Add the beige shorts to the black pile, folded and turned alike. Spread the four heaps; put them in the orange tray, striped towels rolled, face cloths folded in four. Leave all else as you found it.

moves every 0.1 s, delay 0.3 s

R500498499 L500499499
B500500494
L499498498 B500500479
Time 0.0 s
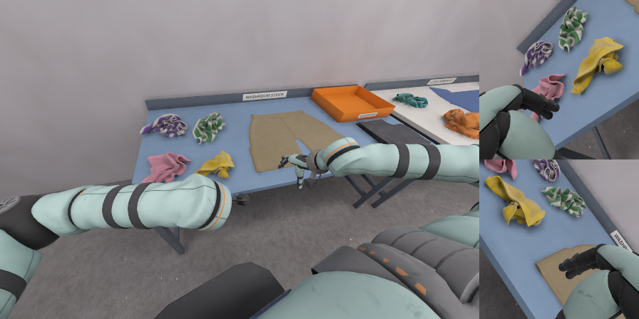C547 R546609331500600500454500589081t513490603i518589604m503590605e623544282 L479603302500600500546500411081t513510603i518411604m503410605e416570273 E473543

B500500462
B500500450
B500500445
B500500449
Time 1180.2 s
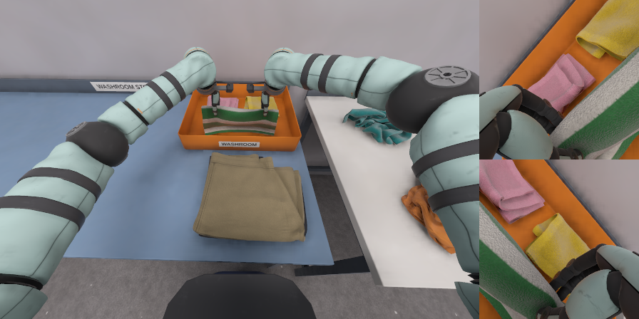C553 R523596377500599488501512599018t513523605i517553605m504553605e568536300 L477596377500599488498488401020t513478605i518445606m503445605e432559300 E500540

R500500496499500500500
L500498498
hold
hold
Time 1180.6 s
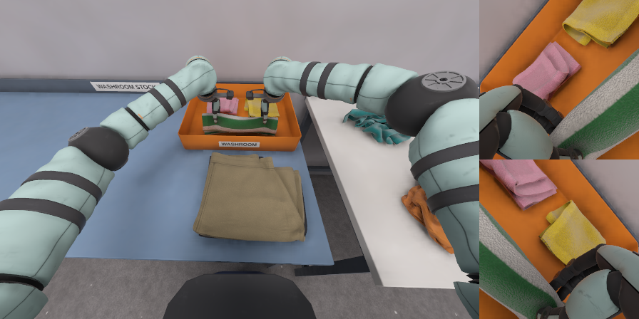C553 R523601372500598482502518598018t513523605i517553605m504553605e569537300 L477600373500598481498481402020t513478605i518445606m503445605e431562299 E500540

hold
L500498497
R500497498
hold
R500498498
hold
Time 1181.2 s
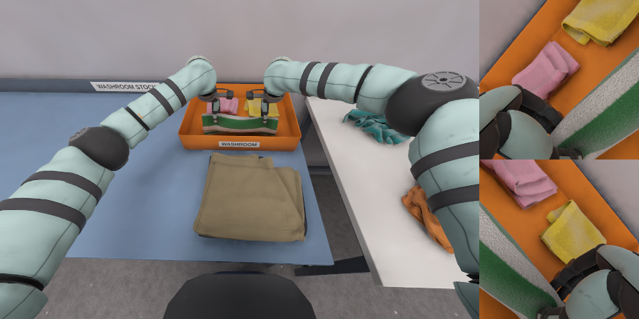C553 R523600372500598481502519598018t513523605i517553605m504553605e569537300 L477600373500598481498481402020t513478605i518445606m503445605e430562299 E500540

hold
R500502494497500500500 L500502494497500500500
R500506490494500501500 L500506490494500500500
R500507489493500501500 L499507489493500500500
R500507489493500500500 L499507489493500500500
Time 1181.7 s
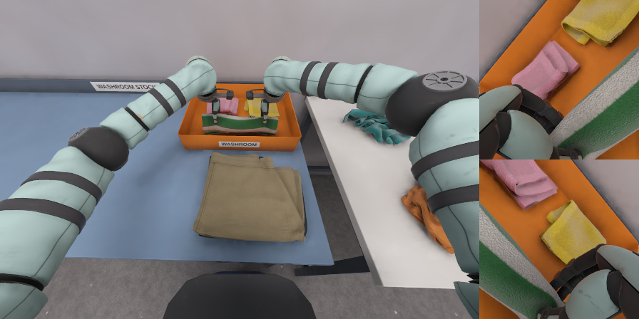C553 R523601372500598481502519598018t513523605i517553605m504553605e569537300 L477601372500598480498480402020t513478605i518445606m503445605e430562299 E500540

R500508489492500500500 L500507489493500500500
R500507488491500500500e491506502 L500506488492500500500
R500507488491500500500 L500506488491500500500
R500507489492500500500 L499507488491500500500
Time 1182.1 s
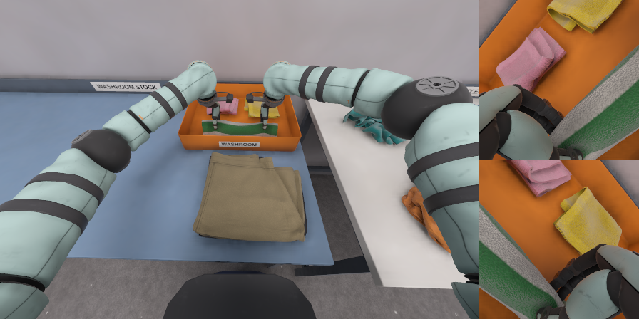C553 R522604367499595470502530595018t513523605i517553605m504553605e569539300 L476605368499595470498470405020t513478605i518445606m503445605e431563299 E500540

R500507490492500500500 L499507490492500500500
R500507492493500500500 L500507493493500500500
R500504495496500500500
L500500497
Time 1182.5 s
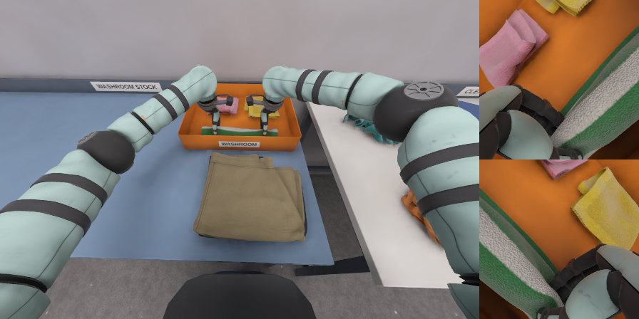C553 R522608363499591458502542591018t513523605i517553605m504553605e567541301 L476608363500591458498458409020t513478605i518446605m503445605e433564299 E500540

Lm500501500
hold
Lt500497499
Rt500499500i500504501m500503501 Lt500500499i500498500m500498500
